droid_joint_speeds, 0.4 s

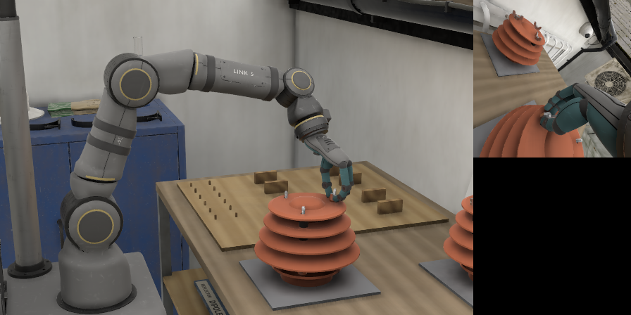R joints -3 12 -1 91 -37 68 81, 507 -79 166, -1 1 -100, 37 -93 -1, 13, tips 13 27 104, 20 52 105, 5 52 105. Torso joints 472. Base. Camera -31 -1295 628, 26 92 -28, 96 -28 -1

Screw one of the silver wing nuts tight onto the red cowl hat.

[-0.04, 0.84, -0.21, -1.23, 0.39, 1.28, 1.14, 1.00, 0.000, 0.002, 0.000, 0.000, 0.001, 0.001, 0.000, -0.001, 0.001, 0.000, 0.000, 0.000, 0.000]
